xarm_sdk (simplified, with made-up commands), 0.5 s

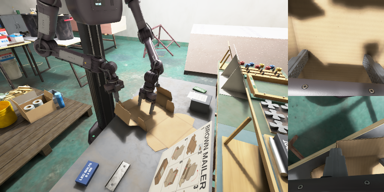R 299 -102 68, 15 -1 -99, 5 100 0, 0. L 433 13 17, -1 -23 -97, 100 -5 0, 100. Base. Camera 951 -504 605, -59 58 -56, 70 71 0
right.set_servo_cartesian([298.9, -102.3, 67.8, 179.9, 8.4, 177.4])
right.set_gripper_position(0)
left.set_servo_cartesian([432.8, 12.8, 16.7, 179.9, 13.1, 86.9])
left.set_gripper_position(772)
base.move(0.0, 0.0, 0.0)

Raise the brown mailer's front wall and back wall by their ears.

right.set_servo_cartesian([347.9, -104.5, 84.9, 180.1, 4.5, 177.1])
right.set_gripper_position(1)
left.set_servo_cartesian([427.1, 13.7, 5.1, 180.0, 13.0, 86.9])
left.set_gripper_position(771)
base.move(0.2, 0.0, 0.0)
